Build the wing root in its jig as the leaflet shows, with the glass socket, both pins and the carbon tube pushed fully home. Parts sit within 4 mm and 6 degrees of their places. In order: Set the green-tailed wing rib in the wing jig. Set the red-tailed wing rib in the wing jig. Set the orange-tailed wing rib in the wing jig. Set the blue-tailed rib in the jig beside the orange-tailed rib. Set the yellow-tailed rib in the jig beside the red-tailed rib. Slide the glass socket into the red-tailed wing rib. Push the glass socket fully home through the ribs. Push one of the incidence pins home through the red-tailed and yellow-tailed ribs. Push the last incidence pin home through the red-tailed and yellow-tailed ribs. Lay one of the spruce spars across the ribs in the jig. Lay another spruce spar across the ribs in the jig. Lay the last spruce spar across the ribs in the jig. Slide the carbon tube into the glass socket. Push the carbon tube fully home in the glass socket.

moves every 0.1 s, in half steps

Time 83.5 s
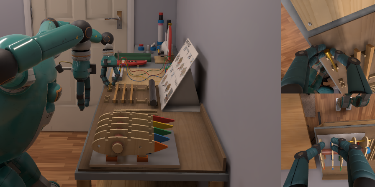C517 R449610571499600500501500600015t500483646i512515647m488515646e404565513 L457652787509599486591486460010t500513646i512486646m488485647e380578785

Lt500500499i500505500m500500499
Li500505500
Li500505500m500501500
Li500505500
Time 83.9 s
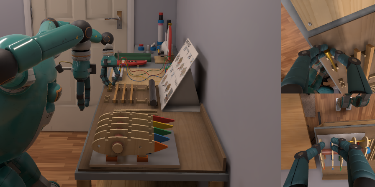C517 R449610571499600500501500600015t500483646i512515647m488515646e404565513 L457652787509599486591486460009t500514645i512492647m488485647e380578785

Lt500495499i500502499m500504499
Lt500487495i500508496m500510496
Lt500479490i500513493m500517493
L500490500t500479489i500513493m500519492
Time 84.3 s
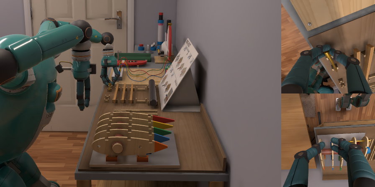C517 R449610571499600500501500600015t500483646i512515647m488515646e404565513 L457652787509599486591486460001t500510645i512500643m488485647e380578785

L497470501i500510495m500521491
L502452488
L512442465m500522490
L521454441500502500500
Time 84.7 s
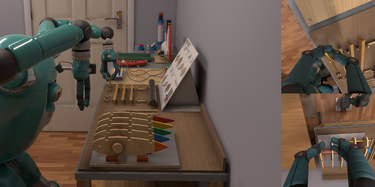C517 R449610571499600500501500600015t500483646i512515647m488515646e404565513 L458643784509599486591486461000t500509644i512503642m488485647e379577785

L530478416e528496504
L532496404500504500500e537492504
L533500402e546486502
L534500400500502500500e556486501
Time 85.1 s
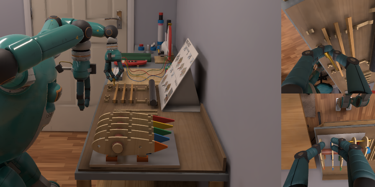C517 R449610571499600500501500600015t500483646i512515647m488515646e404565513 L465640764509599486590486458000t500509644i512503642m488485647e387575786

L534500400500502500500
L534500400500504500500
L534500400
L534502400498502499500
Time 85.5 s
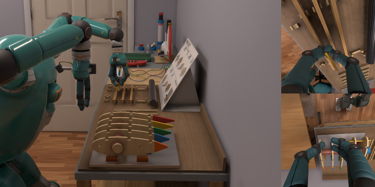C517 R449610571499600500501500600015t500483646i512515647m488515646e404565513 L472640742509599487589486456000t500509644i512503642m488485647e403570784

L534502400498502499500
L535500403e587474470
L534500400500504500500t500483491m500523489
L534498400
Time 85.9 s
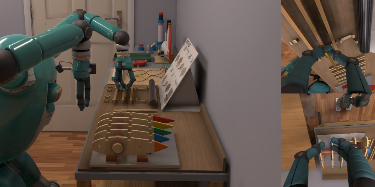C517 R449610571499600500501500600015t500483646i512515647m488515646e404565513 L479640723509599487588486455000t500509644i512503642m488485647e423565778

L532500399498502499500
L533500402499502497500
L533500402e578480435
L534500400498504499500e577482426
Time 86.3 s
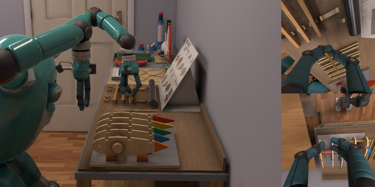C517 R449610571499600500501500600015t500483646i512515647m488515646e404565513 L488640699509599487587485453000t500509644i512503642m488485647e442561765

L534500400e571490423
L530500403e563492422
L527500408500504500500
L524498410
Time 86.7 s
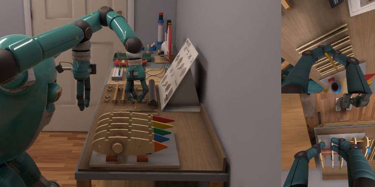C517 R449610571499600500501500600015t500483646i512515647m488515646e404565513 L494640680509599486586485452000t500509644i512503642m488485647e456559747

L517500414
L512500415499500497500
L508500418
L505500428
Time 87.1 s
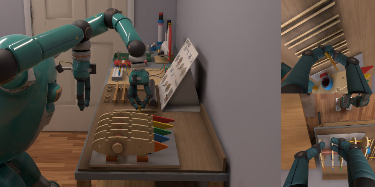C517 R449610571499600500501500600015t500483646i512515647m488515646e404565513 L498640659510599487586485451000t500509644i512503642m488485647e465560731

L502500446
L499500468e506496472
L499500486e500492487
hold
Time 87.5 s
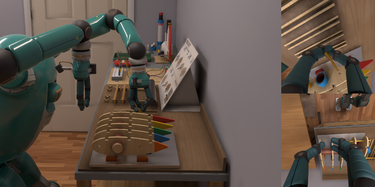C517 R449610571499600500501500600015t500483646i512515647m488515646e404565513 L498640651510599486586485451000t500509644i512503642m488485647e467560724

hold
L501500503
Lt500484492m500524488
hold
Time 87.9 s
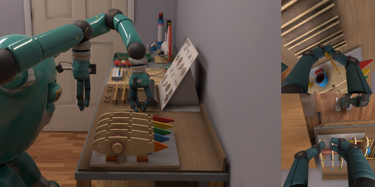C517 R449610571499600500501500600015t500483646i512515647m488515646e404565513 L498640651510599486586484451000t500509644i512503642m488485647e467560724

L501500503
hold
hold
hold
L499500497
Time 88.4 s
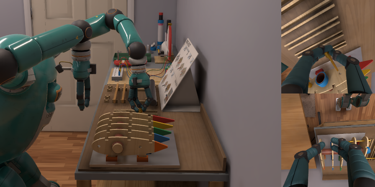C517 R449610571499600500501500600015t500483646i512515647m488515646e404565513 L498640651510599486586485451000t500509644i512503642m488485647e467560724

L499498493497498501500
L499498488
L499500488497498501500
L501500489
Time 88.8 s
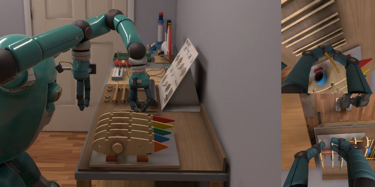C517 R449610571499600500501500600015t500483646i512515647m488515646e404565513 L498640649510598485586484452000t500509644i512503642m488485647e467560723

L501498489497498501500
L499498488
L499500488
L499500488
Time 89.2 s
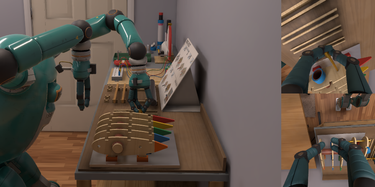C517 R449610571499600500501500600015t500483646i512515647m488515646e404565513 L498640647509598484587484453000t500509644i512503642m488485647e467560722

L499500488
L499500488
L499500488
L499500488
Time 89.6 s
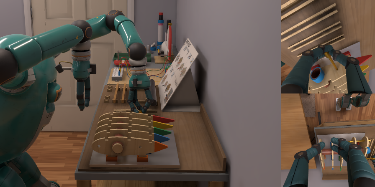C517 R449610571499600500501500600015t500483646i512515647m488515646e404565513 L498640644509598484587484453000t500509644i512503642m488485647e468561720

L499500488
L499500490
L500500491
L501500489
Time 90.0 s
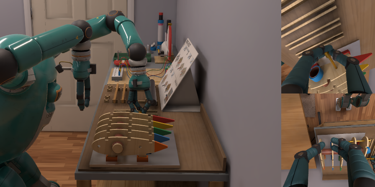C517 R449610571499600500501500600015t500483646i512515647m488515646e404565513 L498640642509598484587484453000t500509644i512503642m488485647e468561717

L499500488
L499500488
L499500488
L499500488
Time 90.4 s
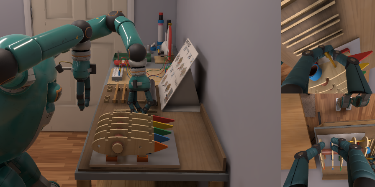C517 R449610571499600500501500600015t500483646i512515647m488515646e404565513 L498640639509598484587484453000t500509644i512503642m488485647e469561715

L499500488
L499498488t500484493m500525488
L499498488
L499500488
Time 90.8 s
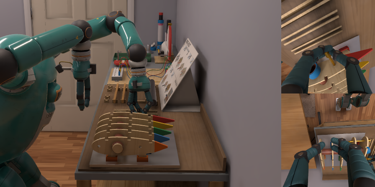C517 R449610571499600500501500600015t500483646i512515647m488515646e404565513 L498639637509598484587484453000t500510645i512503642m488485647e469561713

L499500488
L499500488
L499500488
L499500488
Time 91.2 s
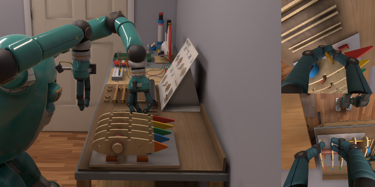C517 R449610571499600500501500600015t500483646i512515647m488515646e404565513 L498639634509598484587484453000t500510645i512503642m488486647e469562711

L499500488
L499500488
L499500488
L499500488
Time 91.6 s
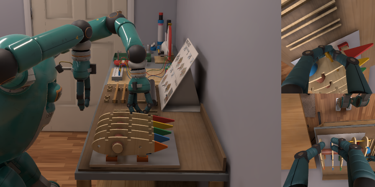C517 R449610571499600500501500600015t500483646i512515647m488515646e404565513 L498639632509598484587484453000t500510645i512503642m488486647e470562708

L499500488
L499500490
L499500490
L499500488
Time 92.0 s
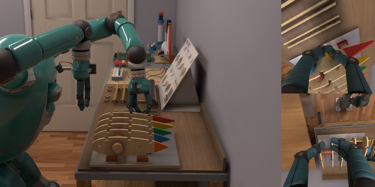C517 R449610571499600500501500600015t500483646i512515647m488515646e404565513 L498639629510598484587484453000t500510645i512503642m488486647e470562706

L499500488
L499500488
L499500488
L499500488
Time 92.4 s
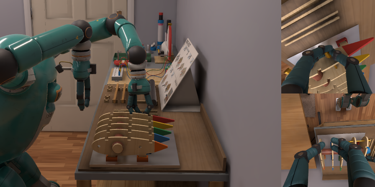C517 R449610571499600500501500600015t500483646i512515647m488515646e404565513 L498639627510598484587484453000t500510645i512503642m488486647e470563704

L500500491
hold
L499500497
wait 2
Lt500489495i500504498m500516493
Lt500498499i500501499m500503499
Lt500501500i500499500m500499500
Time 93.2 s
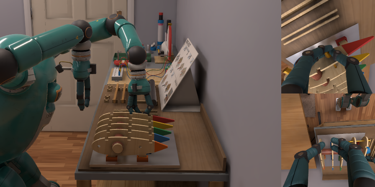C517 R449610571499600500501500600015t500483646i512515647m488515646e404565513 L498639626510598484587484453000t500510645i512503642m488485647e470563703

Lt500503500i500498500m500498500
Lt500503500i500496500m500497500
Lt500506500i500490501m500495500
Lt500507500i500481503m500494499
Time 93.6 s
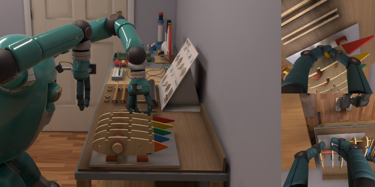C517 R449610571499600500501500600015t500483646i512515647m488515646e404565513 L498639625510598484587484453007t500514645i512499642m488481647e470563702

Lt500507500i500478504m500497500
Lt500506500i500488503m500502500
Lt500505501i500496502
L501496503m500503500
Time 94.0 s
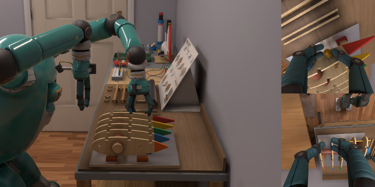C517 R449610571499600500501500600015t500483646i512515647m488515646e404565513 L498639626510598484587484453021t500519645i512481646m488480647e470563703

L501482510t500504501
L502472522
L501476539t500499500
L501484557t500497500
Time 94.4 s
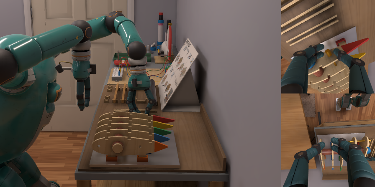C517 R449610571499600500501500600015t500483646i512515647m488515646e404565513 L498635630510598484587484453024t500522646i512482647m488481647e469560708

L502490576e488482569
L499492590
L490494599502498501500
L481500599501494503500
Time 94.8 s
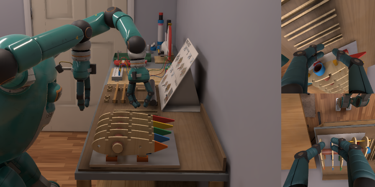C517 R449610571499600500501500600015t500483646i512515647m488515646e404565513 L497633649510598484587484453021t500520646i512482647m488481647e465557725

L473502597499488506500
L469504595498482508500
L467506598498482508500e453496586
L466506600499484506500
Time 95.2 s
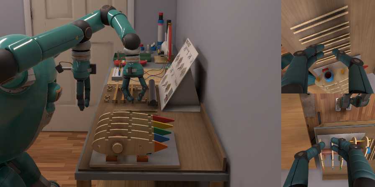C517 R449610571499600500501500600015t500483646i512515647m488515646e404565513 L490634670507598483592487464021t500520646i512482647m488481647e457557745

L465504599499484506500
L464506601499484506500
L465504602499484506500
L465504602499484506500
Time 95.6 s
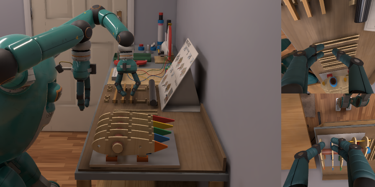C517 R449610571499600500501500600015t500483646i512515647m488515646e404565513 L482635692505598482596490476021t500520646i512482647m488481647e442559764

L464504601498484508500
L464506601498484508500
L466506600499484506500
L466504596499484506500
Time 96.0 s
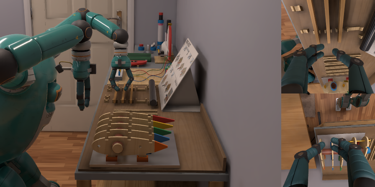C517 R449610571499600500501500600015t500483646i512515647m488515646e404565513 L474636714503598480599495488021t500520646i512482647m488481647e422565778

L468504592500482509500
L473506588499484506500
L480510587
L486512585501498503500
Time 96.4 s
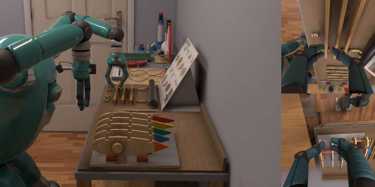C517 R449610571499600500501500600015t500483646i512515647m488515646e404565513 L467638734501598479600498498021t500520646i512482647m488481647e404569784

L494514583e456516510
L498514574e467516507
L502510556
L500508538
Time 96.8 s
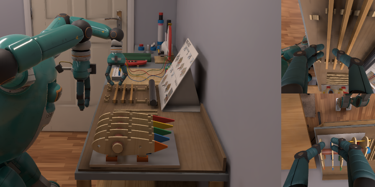C517 R449610571499600500501500600015t500483646i512515647m488515646e404565513 L466641749500598479600500499021t500520646i512482647m488481647e397572785

L499504518
hold
L503500499
hold
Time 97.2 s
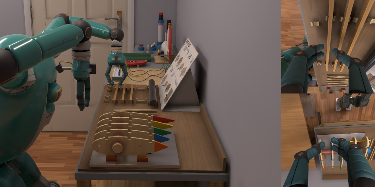C517 R449610571499600500501500600015t500483646i512515647m488515646e404565513 L466641752500598480600500499021t500520646i512482647m488481647e397572785

L501506498
L500518500
L500528500
L502528501
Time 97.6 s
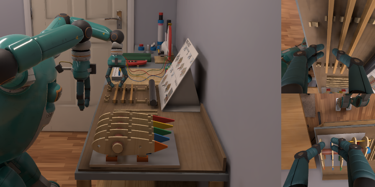C517 R449610571499600500501500600015t500483646i512515647m488515646e404565513 L466645752500598480600500499021t500520646i512482647m488481647e397572785

L502524501
L500522500
L500520500
hold
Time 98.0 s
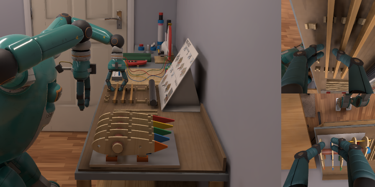C517 R449610571499600500501500600015t500483646i512515647m488515646e404565513 L466650752500598480600500498021t500520646i512482647m488481647e399572785

L500502500
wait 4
L501500498
hold
hold
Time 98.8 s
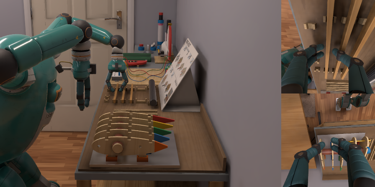C517 R449610571499600500501500600015t500483646i512515647m488515646e404565513 L467650752500598480600500499021t500520646i512482647m488481647e399572785

hold
Lt500495500i500505500m500505500
hold
Lt500495500i500505500m500505500
Lt500495500i500505500m500505500
